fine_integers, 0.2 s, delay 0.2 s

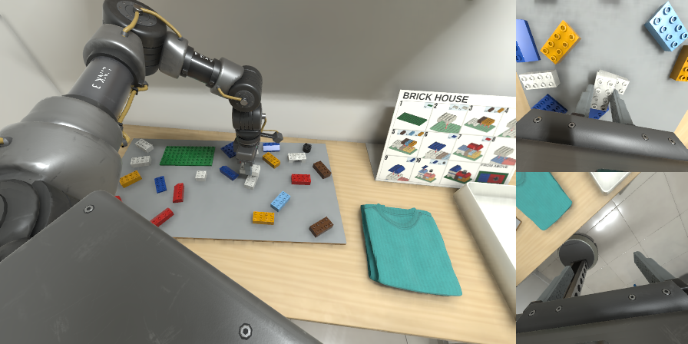R 313 -414 337, 0 0 -100, 0 -100 0, 110. L 509 317 67, 0 0 -100, -94 -33 0, 30. Base. Head 32 51. Camera 115 40 637, 53 33 -78, 53 -85 0
31296,-41423,33680,-31407,3,5,11000,50902,31746,6692,25612,-18169,74,3041,0,0,0,5580,8910

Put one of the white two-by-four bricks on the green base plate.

31271,-41435,33653,-31416,3,5,11000,48986,42284,6616,26172,-17363,-12,1,10,0,0,5577,8909
